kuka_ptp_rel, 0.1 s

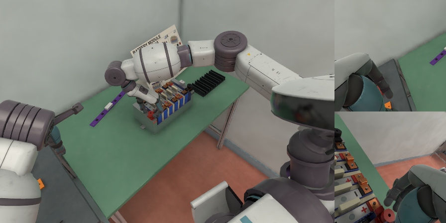R joints 122 1 -103 70 114 -114 -157, 681 109 157, -1 0 -100, -69 -72 0, 31, tips 21 32 154, 34 83 155, 9 84 154. L joints 152 94 -101 130 73 -88 55, 541 479 348, 1 0 -100, -93 -36 0, 11, tips 22 -36 153, 23 -81 155, 9 -54 93. Torso joints 437. Base. Camera 101 331 850, 58 -32 -75, -50 -87 -2

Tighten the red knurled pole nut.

L: PTP_REL {A1 -0.01, A2 -0.06, A3 -0.01, A4 -0.01, A5 -0.01, A6 0.00, A7 0.04}
L: GRIP(11.4)
